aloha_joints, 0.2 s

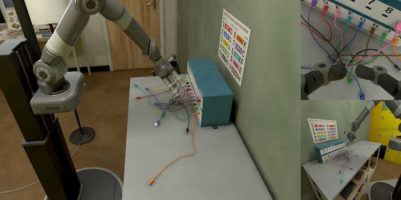R joints 15 34 36 115 122 -21 -37, 643 167 202, 42 14 -90, 38 -93 3, 13, tips 0 -19 157, 30 124 157, 0 17 160, -30 125 157. Torso joints 890. Base. Camera 509 -1015 893, 0 83 -55, 100 -4 -5
[0.257, 0.594, 0.630, 2.014, 2.122, -0.370, -0.644, 0.08, 0.000, -0.019, 0.157, 0.030, 0.124, 0.157, 0.000, 0.017, 0.160, -0.030, 0.125, 0.157, 0.890, 0.000, 0.000, 0.000]

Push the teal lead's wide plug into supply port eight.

[0.287, 0.639, 0.708, 2.030, 2.107, -0.370, -0.768, 0.08, 0.000, -0.019, 0.158, 0.030, 0.124, 0.157, 0.000, 0.017, 0.160, -0.030, 0.125, 0.157, 0.890, 0.000, 0.000, 0.000]
